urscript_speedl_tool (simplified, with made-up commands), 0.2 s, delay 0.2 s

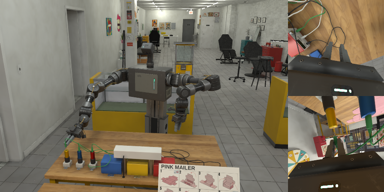R -518 779 1440, -39 43 -82, 90 0 -43, 10. L 242 739 1578, -9 99 10, 72 0 70, 23. Base. Camera 943, 0 30 96, 100 0 0

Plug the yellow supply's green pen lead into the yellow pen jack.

right: speedl(in_tool([0.009, 0.001, 0.005, 0.00, 0.00, 0.00]), a=5)
right: rq_move(255)
left: speedl(in_tool([0.000, 0.000, 0.000, 0.00, 0.00, 0.00]), a=5)
left: rq_move(201)
set_base([0.000, 0.000, 0.00])
